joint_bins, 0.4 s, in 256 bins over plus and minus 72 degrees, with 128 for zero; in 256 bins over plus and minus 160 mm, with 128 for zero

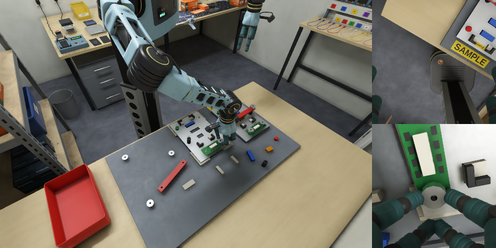R joints 73 40 -112 81 80 -51 -91, 489 -216 62, 5 6 -100, -74 67 1, 17, tips 18 -17 130, 19 17 130, -19 5 130, -19 -4 131. L joints 96 52 -97 113 -87 87 -29, 436 182 315, 0 0 -100, 0 -100 0, 112, tips 19 66 131, 19 -66 131, -19 -66 131, -19 66 131. Torso joints 866. Base. Camera 550 -733 716, -29 60 -75, 91 42 -1

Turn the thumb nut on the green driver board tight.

127 128 130 128 125 127 152 5 128 128 128 128 128 128 128 128 128 128 128 128 128 128 128 128 128 128 128 255 128 128 128 128 128 128 128 128 128 128 128 128 128 128 128 128
